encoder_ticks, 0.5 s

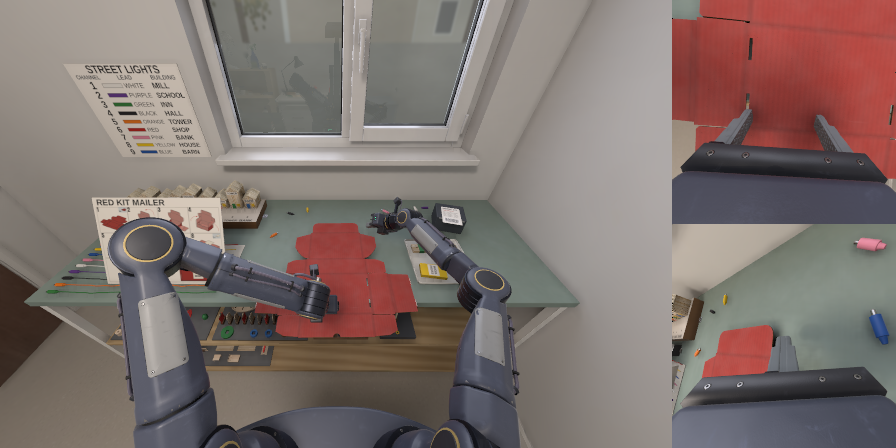R joints 25 81 68 45 -61 41 7, 794 -145 782, 59 50 -63, 16 -84 -52, 0. L joints 7 49 44 123 -97 58 103, 426 52 756, 42 1 -91, 0 -100 -1, 90. Torso joints 388. Base. Head 0 40. Camera 59 -1 1412, 76 0 -65, 0 -100 0
2334,2970,2820,2557,1357,2518,2128,0,2131,2607,2549,3450,948,2708,3221,90,388,0,0,2048,2047,2504

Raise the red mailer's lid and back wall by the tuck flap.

2267,3020,2816,2457,1363,2511,2094,1,2131,2616,2541,3451,935,2705,3228,90,388,0,0,2048,2047,2504
